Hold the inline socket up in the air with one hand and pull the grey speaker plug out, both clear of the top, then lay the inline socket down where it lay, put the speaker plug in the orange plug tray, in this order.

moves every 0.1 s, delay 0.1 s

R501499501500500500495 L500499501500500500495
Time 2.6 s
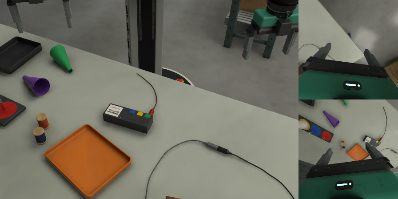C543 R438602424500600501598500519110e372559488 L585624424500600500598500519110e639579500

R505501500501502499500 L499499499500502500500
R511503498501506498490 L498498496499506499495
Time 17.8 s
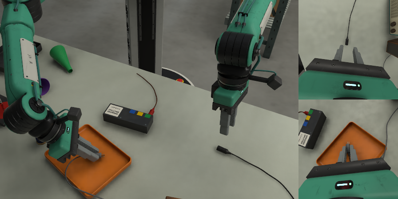C543 R469667371562578506510500401012e414599456 L554647379504598481444487418032e589588475

L501489503
hold
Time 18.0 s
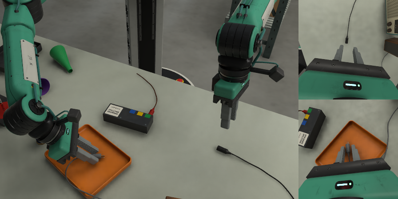C543 R468667371562578506510500401030e415599456 L554643379504598481444487418032e590586475

hold
hold
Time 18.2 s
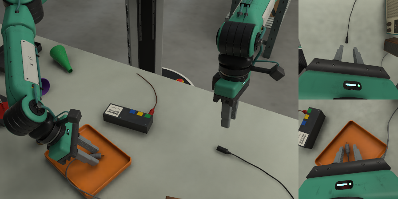C543 R469667371562578506510500401030e415599456 L554643379504598482444487418032e590585475

hold
hold
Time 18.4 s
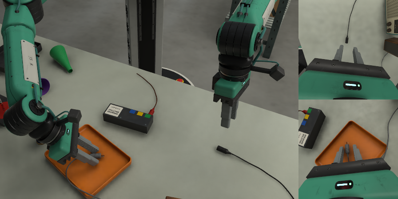C543 R469667371562578506510500401030e415599456 L554643379504598482444487418032e590585475

hold
L501499501
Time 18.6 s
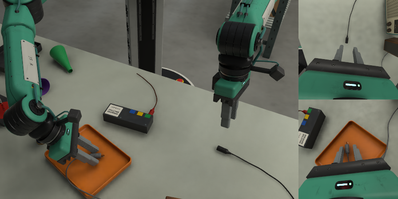C543 R469667371562578506510500401030e415599456 L554643379504598482444487418032e590585475

hold
L500499501
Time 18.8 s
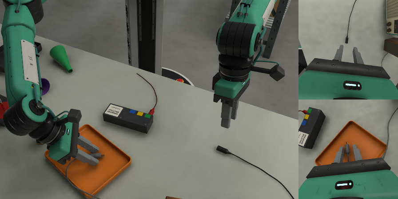C543 R469667371562578506510500401030e415599456 L554643379504598482444487418032e590585475

hold
hold
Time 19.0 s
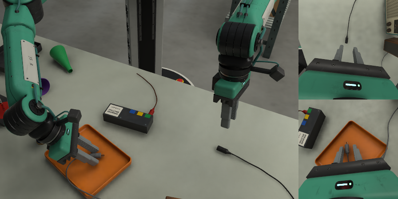C543 R469667371562578506510500401030e415599456 L554643379504598482444487418032e589585475

hold
hold
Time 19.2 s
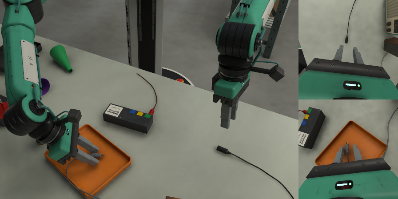C543 R469667371562578506510500401030e415599456 L554643379504598482444487418032e589586475

R498493502
R495485502
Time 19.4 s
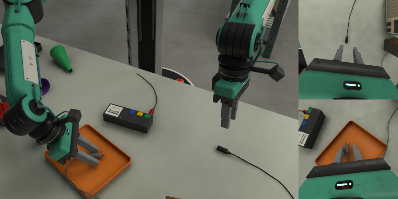C543 R469667371562578506510500401030e415599456 L554643379504598482444487418032e589586475

R490472501
R487463500
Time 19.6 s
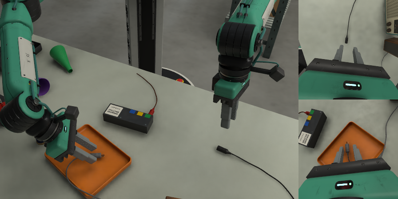C543 R467664371562578506510500401030e413598456 L554643379504598482444487418032e589586475

R487458500e495479498
R488460500
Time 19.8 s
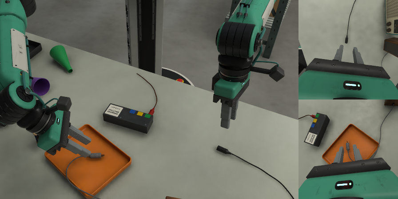C543 R464655371562578506510500401030e410594457 L554643379504598482444487418032e589585475

R491468501
R494479502
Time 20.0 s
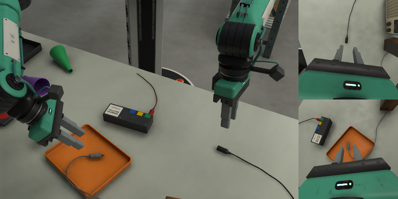C543 R462647370562578506510500401030e408589457 L554643379504598482444487418032e589585475

R498489501
hold
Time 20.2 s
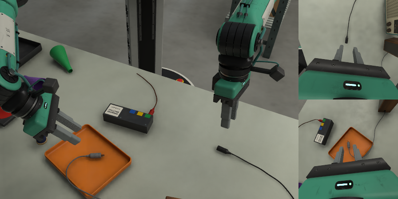C543 R460644370562578506510500401030e407587458 L554643379504598482444487418032e589585475

hold
hold
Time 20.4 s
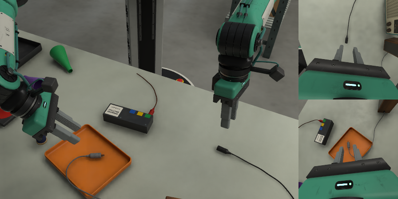C543 R460644370562578506510500401030e407587458 L554643379504598482444487418032e589585475

hold
hold
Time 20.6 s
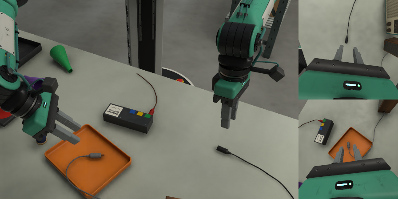C543 R460644370562578506510500401030e407587458 L554643379504598482444487418032e589585475

hold
hold
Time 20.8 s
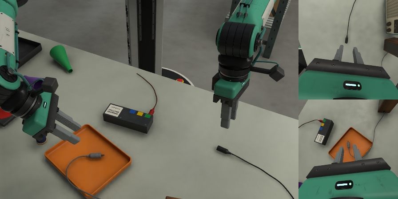C543 R460644370562578506510500401030e407587458 L554643379504598482444487418032e589585475

hold
hold
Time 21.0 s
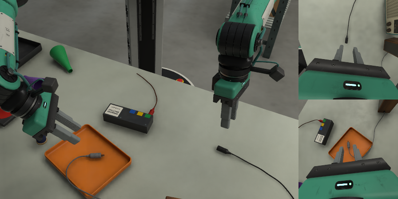C543 R460644370562578506510500401030e407587458 L554643379504598482444487418032e589585475

done
